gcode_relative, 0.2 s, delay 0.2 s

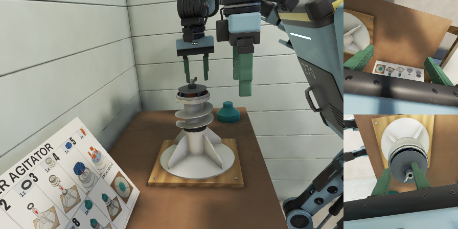R 445 -40 321, -1 0 -100, 99 11 -1, 45. L 341 265 380, 0 0 -100, 0 100 0, 110. Base. Camera 394 762 507, 17 -92 -36, -99 -14 -9

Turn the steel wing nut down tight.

T1 G91 G1 X-3.3 Y-20.8 Z-0.1 A0.3 B0.4 C5.2 S46.0
